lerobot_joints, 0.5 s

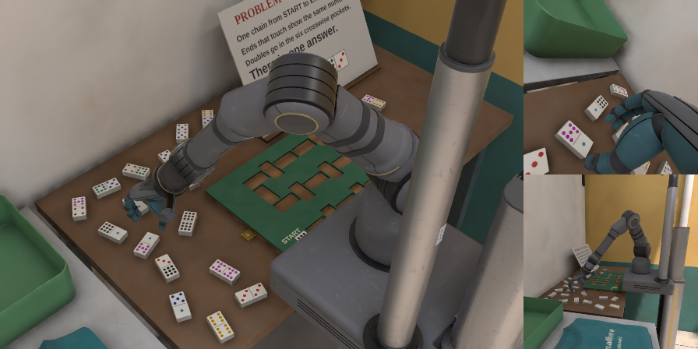R joints -68 38 -38 119 -55 -10 81, 445 239 73, 0 0 -100, 94 34 0, 46, tips 13 10 105, 18 68 105, 4 69 105. Torso joints 584. Base. Camera -298 670 1017, 51 -50 -70, -70 -71 0
{"j1.pos": -68.3, "j2.pos": 37.6, "j3.pos": -38.2, "j4.pos": 119.4, "j5.pos": -54.6, "j6.pos": -10.1, "j7.pos": 80.6, "grip.pos": 57, "thumb_x.pos": 12.6, "thumb_y.pos": 10.3, "thumb_z.pos": 104.6, "index_x.pos": 17.7, "index_y.pos": 68.2, "index_z.pos": 105.1, "middle_x.pos": 3.5, "middle_y.pos": 68.8, "middle_z.pos": 105.3, "t1.pos": 584.4, "forward.pos": 0.0, "left.pos": 0.0, "turn_left.pos": 0.0}

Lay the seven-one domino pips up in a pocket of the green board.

{"j1.pos": -70.9, "j2.pos": 43.4, "j3.pos": -39.2, "j4.pos": 116.9, "j5.pos": -49.4, "j6.pos": -12.3, "j7.pos": 79.4, "grip.pos": 57, "thumb_x.pos": 12.7, "thumb_y.pos": 10.0, "thumb_z.pos": 104.6, "index_x.pos": 17.7, "index_y.pos": 68.5, "index_z.pos": 104.5, "middle_x.pos": 3.5, "middle_y.pos": 68.7, "middle_z.pos": 105.4, "t1.pos": 584.4, "forward.pos": 0.2, "left.pos": 0.0, "turn_left.pos": 0.0}
